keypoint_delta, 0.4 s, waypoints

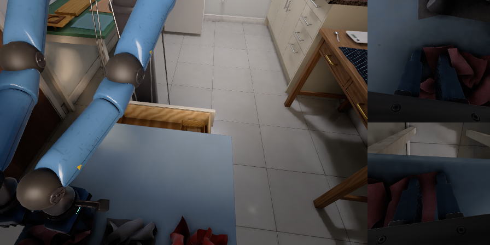R -385 595 161, 0 100 0, -12 0 99, 23. L -256 594 145, 0 100 -1, -20 -1 -98, 23. Base. Camera 727, 2 76 65, 100 -3 0

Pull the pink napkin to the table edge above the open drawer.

R500504500 L500504500 B500500500
